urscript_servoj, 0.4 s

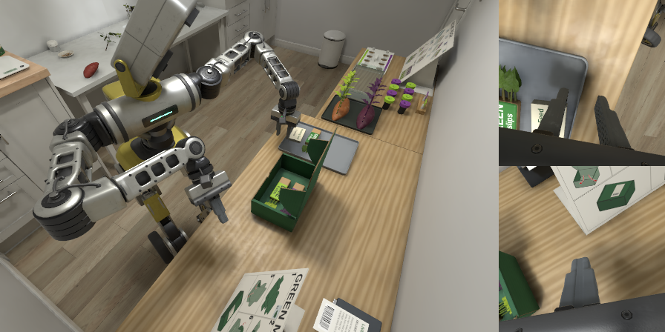R joints 100 21 -95 119 -121 93 -77, 450 -37 933, 64 -6 -76, -9 -100 0, 0. L joints 70 109 -81 127 89 -78 -54, 250 439 830, 0 0 -100, -95 -31 0, 34. Torso joints 316. Base. Camera 759 -225 1552, -49 45 -75, 67 74 1
servoj([1.7486, 0.3716, -1.6557, 2.0743, -2.1190, 1.6301, -1.3477]) # right
rq_move(255) # right
servoj([1.2179, 1.9089, -1.4151, 2.2183, 1.5577, -1.3548, -0.9381]) # left
rq_move(175) # left
set_torso([0.316])
set_base([0.000, 0.000, 0.0000])

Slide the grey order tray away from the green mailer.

servoj([1.1744, 1.8841, -1.4760, 2.2034, 1.5010, -1.2670, -0.9223]) # left
set_base([0.000, 0.000, -0.0001])
